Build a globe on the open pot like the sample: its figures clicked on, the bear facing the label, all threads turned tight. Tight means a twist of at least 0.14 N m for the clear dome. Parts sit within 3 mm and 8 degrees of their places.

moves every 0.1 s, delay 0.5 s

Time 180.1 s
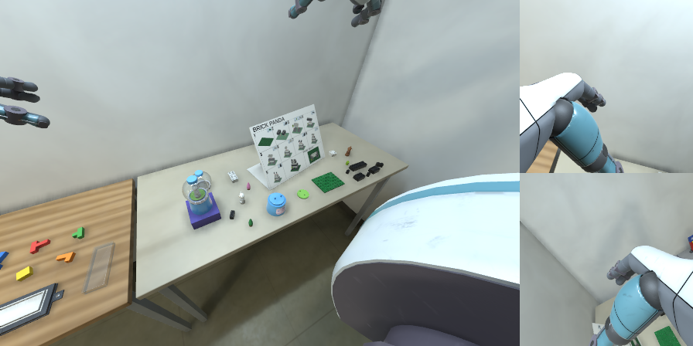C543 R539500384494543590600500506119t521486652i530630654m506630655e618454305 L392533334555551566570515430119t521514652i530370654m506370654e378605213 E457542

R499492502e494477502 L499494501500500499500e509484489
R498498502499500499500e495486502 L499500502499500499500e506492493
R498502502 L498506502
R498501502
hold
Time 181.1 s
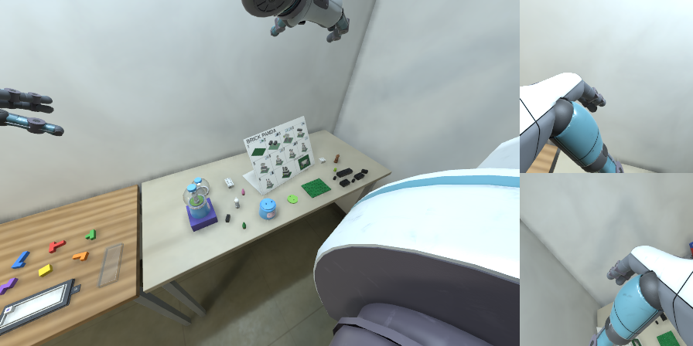C543 R530508393495544590600499506119t521486652i530630654m506630655e606453313 L384542343556551565570513430119t521514652i530370654m506370654e376608214 E457542

B500500466
B500500455
B500500444
B500500435
B500500428
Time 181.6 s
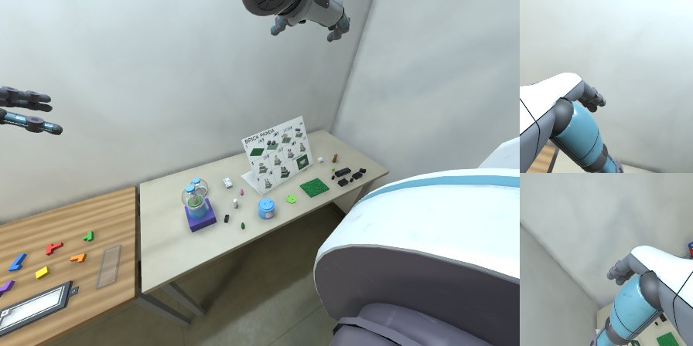C543 R530508392495544590600499506119t521486652i530630654m506630655e607453314 L384542343556551566570513430119t521514652i530370654m506370654e376608215 E457542

B500500424
B500500420
B500500419
B500500419
B500500422
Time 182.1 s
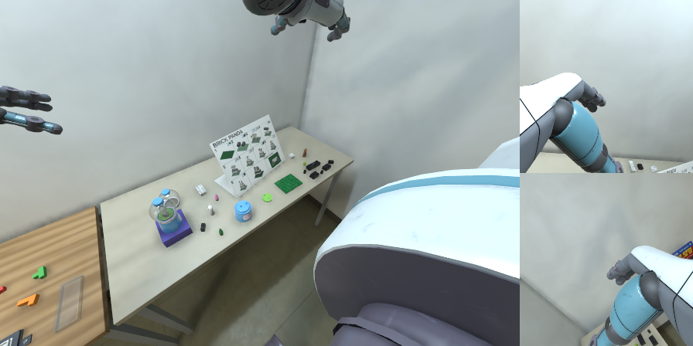C543 R530508392495544590600500506119t521486652i530630654m506630655e607453313 L384542343556551565570513430119t521514652i530370654m506370654e375608215 E457542

B500500427
B500500434
B500500442
B500500451
B500500462
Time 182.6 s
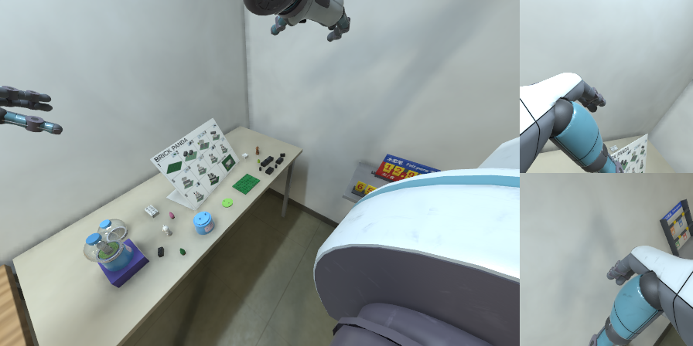C543 R530508392494544590600500506119t521486652i530630654m506630655e607453313 L384542343556551565570513430119t521514652i530370654m506370654e375608215 E457542

B500500474
B500500487
hold
hold
hold
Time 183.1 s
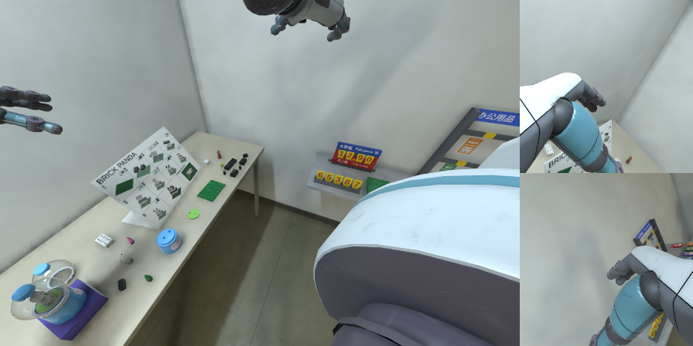C543 R530508392494544590600500506119t521486652i530630654m506630655e607453313 L384542343556551565570513430119t521514652i530370654m506370654e375608215 E457542

hold
hold
E503500
L500500500 E520501
E551503
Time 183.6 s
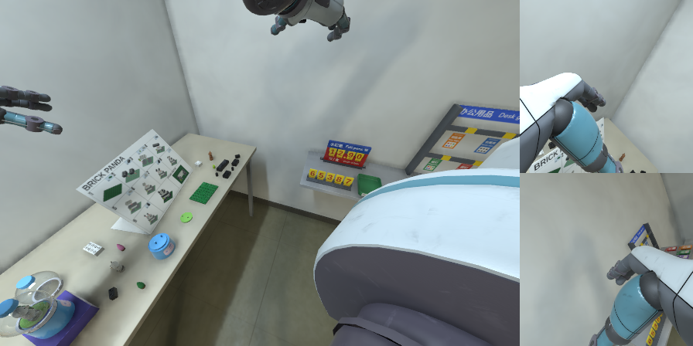C543 R530508392495544590600499506119t521486652i530630654m506630655e607453313 L384542343556551566570513430119t521514652i530370654m506370654e376608215 E457542

E586505
E615506
E628507
E625507
E603506
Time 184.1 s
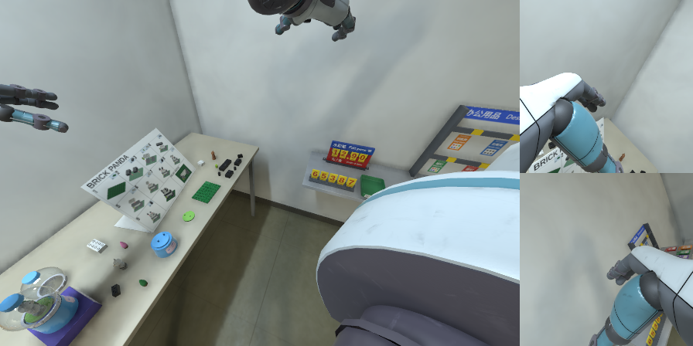C543 R541507390501544590600500499119t521486652i530630654m506630655e612453306 L392542351560551562565513425119t521514652i530370654m506370654e375608224 E461543

E568504
hold
hold
hold
hold
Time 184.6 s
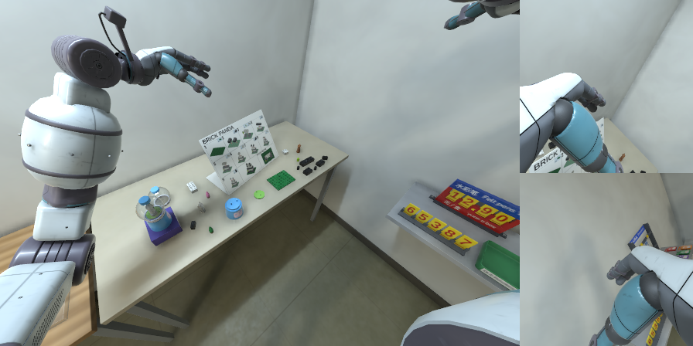C545 R626507341552544573582500442119t521486652i530630654m506630655e636452232 L480541394585551516511513402119t521514652i530370654m506370654e394607299 E496545

hold
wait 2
Li499500500m500504500
Li497500500m500529496
Li494500499m501562475
Li493500499m502564452
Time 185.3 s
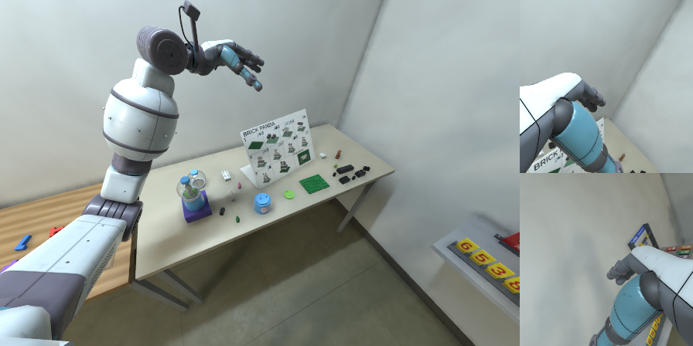C545 R638507325561544567574500433119t521486652i530630654m506630655e635452216 L501541396586551506499513401119t521514652i530370654m506370654e403607312 E503545

Lm502541448
Lm502516468
hold
Lm500502493
hold
Lm500500496
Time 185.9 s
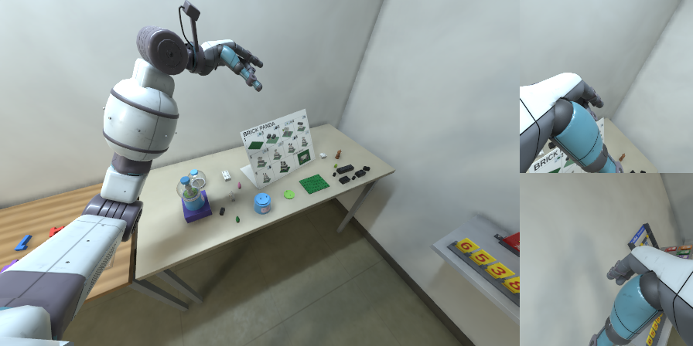C545 R638507325561544567574500433119t521486652i530630654m506630655e635452216 L501541396586551506499513401088t521514652i522371653m508441610e403607312 E503545

hold
hold
hold
hold
R499504500501503503500 L504496490500498504500t500498501i499509502
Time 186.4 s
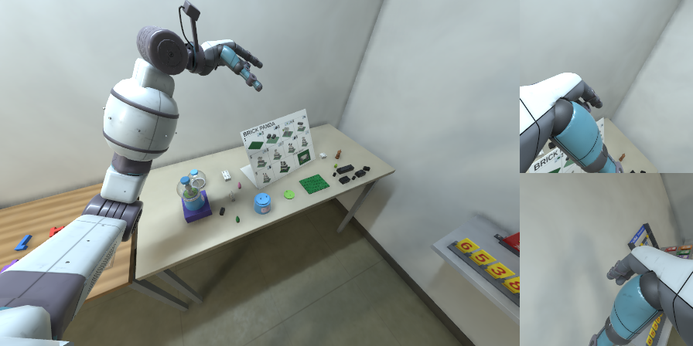C545 R638507325561544567574500433119t521486652i530630654m506630655e635452216 L501541396586551506499513401085t521514652i522371653m508446593e403607312 E503545

R499509499501507507500 L509493479499496508500t500495501i500512502
R498513499501510510500 L514489468499494512500t500492501i500514501
R498516498502512512500 L519491462498492515500t500490501i500511500
R497518498502514513500 L523495459498491516500t500489501i500510500
R496519497502514513500 L527504460497491517500t500491501i500510499
R495520497502514513500 L529517466496491517500i500511493
R494520496502515513500 L529527475495491517500t500498498i502511487e516471520
R493521496502515512500 L527538485495491516500t500495499i501505492e503462517
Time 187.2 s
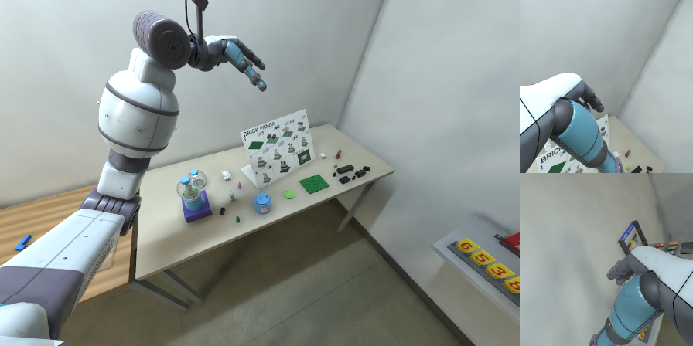C545 R638511325563549561566508425119t521486652i530630654m506630655e635453221 L505538386579561511504512401073t521509653i522385654m508446593e403599317 E503545

R492520495502515512500 L524543493495490516500t500492499i501502493e496453516
R491521494501516512500 L521548499494489515500t500492498i500501497e500452515
R491521494501516512500 L519548502494489514500t500491493e507453515
R492522494501516512500 L518552505493489513500t500493492e512457514
R492522493501516511500 L518553507493488512500t500495492e519460514
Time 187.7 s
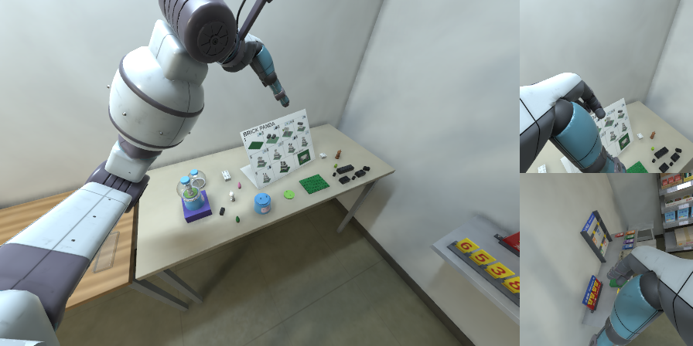C545 R635522322564561546540524412119t521486652i530630654m506630655e636454230 L518547370555581518518509402052t522497654i523403645m508446593e409583328 E503545

R491521493501516511500 L516551508493488511500t501496492e524461513
R491522492501517511500 L514552508494488509500t500497501i500503500m500500499e527465512
R490522492501517510500 L513552508494488508500t500500499i500499500m500500499e531468511
R491521492501517510500 L513552508494487507500t501499497i500499500m500501500e535471510
R491520493501517510500 L512551509494486506500t501500496m500500501e538472508
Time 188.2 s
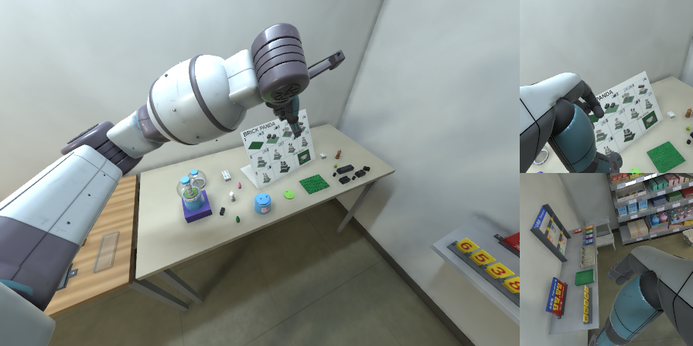C545 R630533318562573529508532405119t521486652i530630654m506630655e639457236 L527574370529594517536506407038t522483646i523404641m508446593e413561335 E503545

R491521493500517510500 L512553508495486505500t501499497e540476506
R491521493500517509500 L511552508496486505500t500500499e540490504
R491521493500517509500 L510553508496486504500e537513503
R491521493500518509500 L509554507495486503500e532531502
R491521493499518509500 L508554507496486502500e530537500
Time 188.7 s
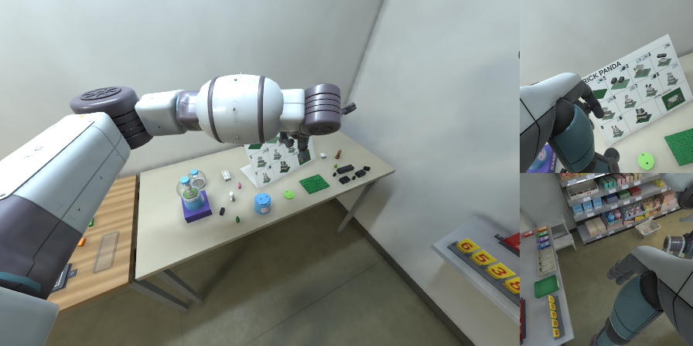C545 R625544313555583513473532409119t521486652i530630654m506630655e643462238 L533601374511599511556503417035t523480641i523404641m508446593e430544341 E503545

R491519494499518509500 L508553507497486501500e529536497
R491519494499518509500 L508553507498486501500e528536495
R491521494499518509500 L507550505498487501500e526535494
R492521495499517509500 L506544504499488500500e523532493
R492520496499517508500 L505532503500491500500e517523494
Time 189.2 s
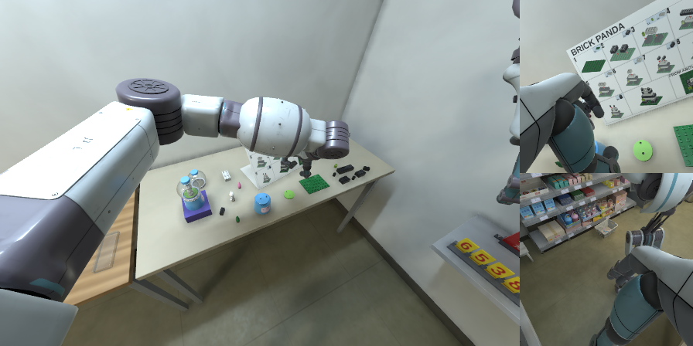C545 R619556309543590496442525423119t521486652i530630654m506630655e648468238 L537629378502600504575501434035t523480639i523404641m508446593e448551342 E503545

R491520496498518508500 L503523502500494500500e512515495
R490521496498518508500 L501513500500497500500
R491520497498518508500
R491520498498518508500
R491520499498516508500
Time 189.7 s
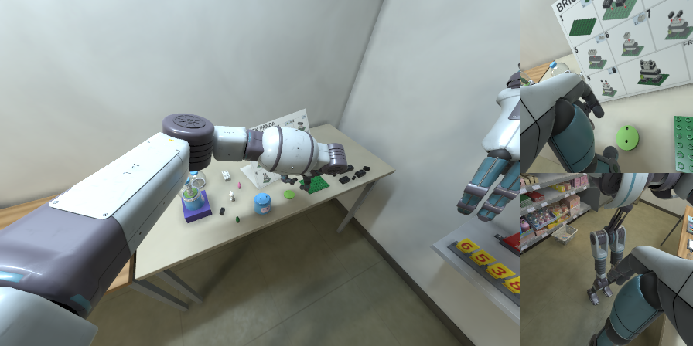C545 R614566305526595483417513445119t521486652i530630654m506630655e655477235 L541655382500600500589500454035t523480639i523404641m508446593e461568340 E503545

R494513499499510505500
R498505500500504502500
hold
hold
L500500500
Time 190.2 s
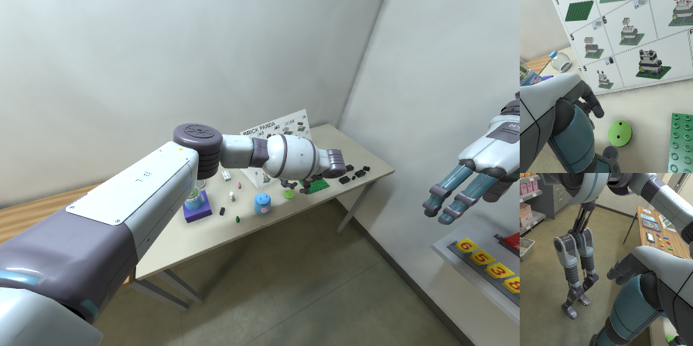C545 R608577304506596473403499475119t521486652i530630654m506630655e662487231 L541659382500600500591500458035t523480639i523404641m508446593e463570339 E503545

hold
R499505500499504502500
R495513500498511505500
R491520500497516507500
R490522501497517508500
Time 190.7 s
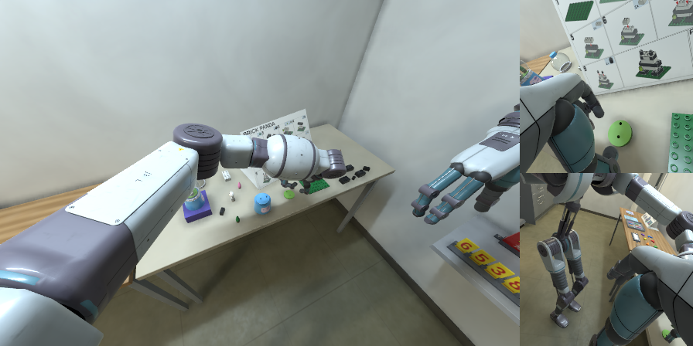C545 R607579303501596473402496481119t521486652i530630654m506630655e663488230 L541659382500600500591500458035t523480639i523404641m508446593e463570339 E503545

R490522502497517508500
R489522503497518508500
R488523504496518508500
R488523505496517509500
R487524506496517509500
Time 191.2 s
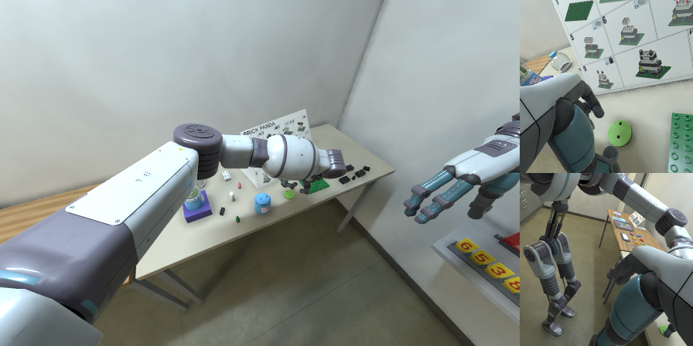C545 R604585303490595470401489497119t521486652i530630654m506630655e666495228 L541659382500600500591500458035t523480639i523404641m508446593e463570339 E503545

R487524506496517508500
R486524507496518508500
R485525508496518508500
R483526509496517509500
R482526510496517509500
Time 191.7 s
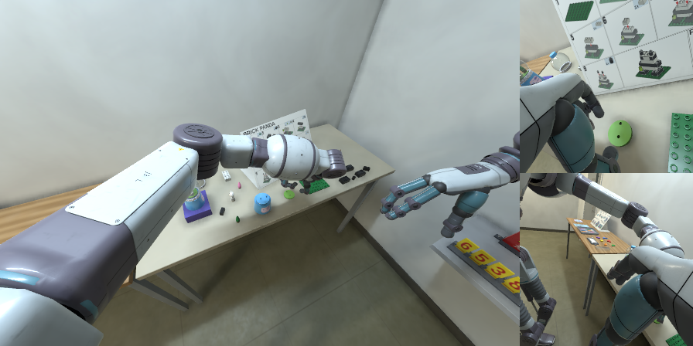C545 R597597305467589470408475529119t521486652i530630654m506630655e671506225 L542659382500600500591500458035t523480639i523404641m508446593e463570339 E503545

R481526512495517509500
R480526513495517508500
R479527514495517508500
R477527515495517508500
R475527517495517508500
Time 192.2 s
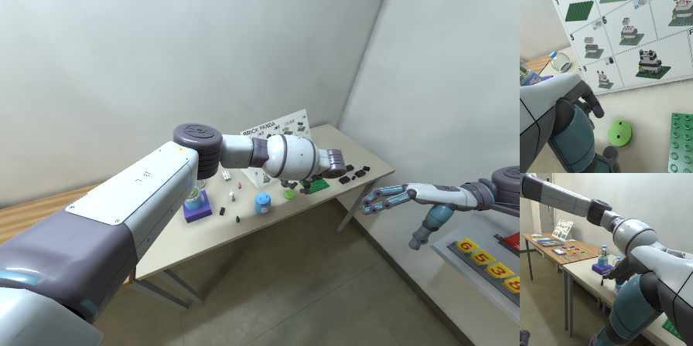C545 R588610310445580476426467558119t521486652i530630654m506630655e674519223 L542659382500600500591500458035t523480639i523404641m508446593e463570339 E503545

R473527518494517508500
R471526520494517508500
R469526522494517508500
R467525524494517507500
R465525526493518507500
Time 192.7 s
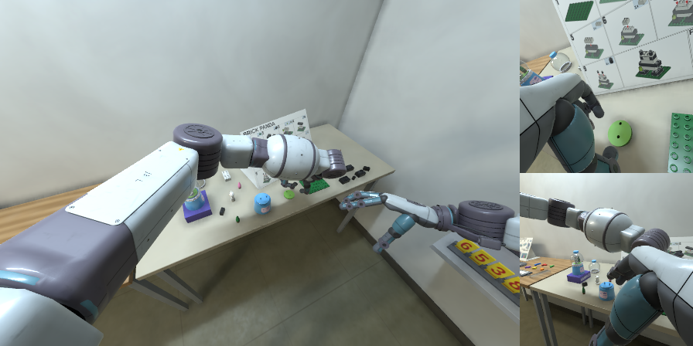C545 R576623317428568487452465581119t521486652i530630654m506630655e677541223 L541659382500600500591500458035t523480639i523404641m508446593e463570339 E503545

R464523528493518506500
R463523528492517506500
R462521529491517505500
R461519530490517505500
R463517529491516504500
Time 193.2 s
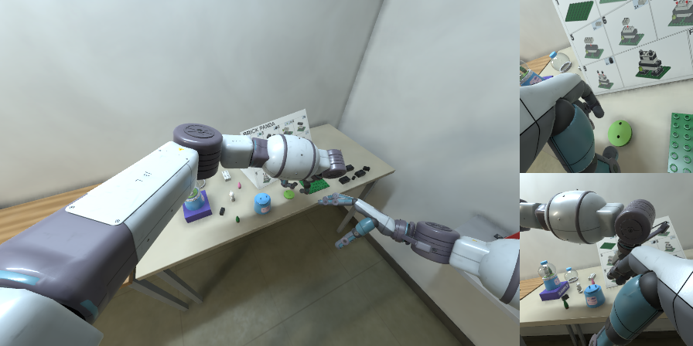C545 R559636328418557502483472594119t521486652i530630654m506630655e673573223 L541659382500600500591500458035t523480639i523404641m508446593e463570339 E503545

R467515527491514503500
R473511523492512502500
R481507517494509501500
R489505509496506500500
R496501504
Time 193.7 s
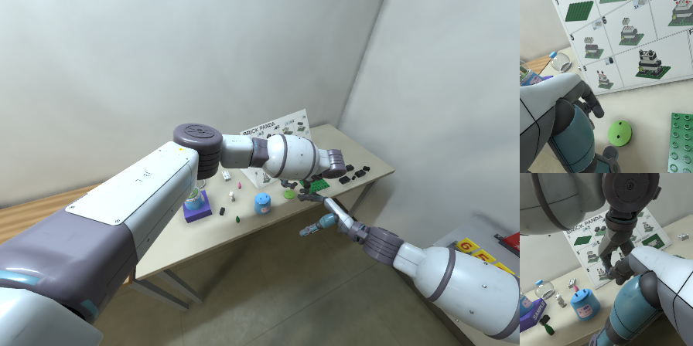C545 R539647343415550518514489598119t521486652i530630654m506630655e659606229 L541659382500600500591500458035t523480639i523404641m508446593e463570339 E503545

hold
hold
hold
R493505509t500503501i500497501m500497500 L496510505
R485510518t500505501i500495501m500495500 L492519509
